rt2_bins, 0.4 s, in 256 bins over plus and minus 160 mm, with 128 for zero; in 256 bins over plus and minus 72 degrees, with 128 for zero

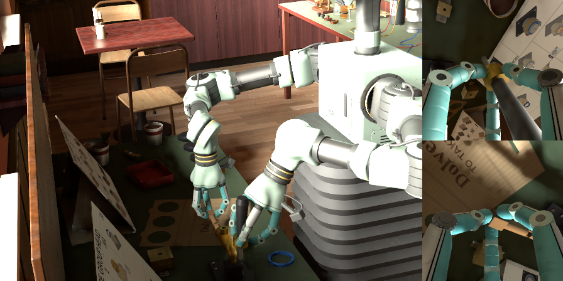R 459 -37 90, 0 0 -100, -1 100 0, 10, tips 0 -9 142, 14 6 145, -13 6 144. L 469 338 219, 50 -3 -87, 47 85 24, 26, tips 0 22 146, 15 -8 144, -20 -11 146. Base. Camera 791 1542 952, -20 -91 -37, -97 24 -7

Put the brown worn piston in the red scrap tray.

0 138 66 145 128 128 128 255 128 128 128 128 128 128 128 128 128 128 128 128 128 128 128 235 128 129 128 128 128 128 127 127 129 128 128 128
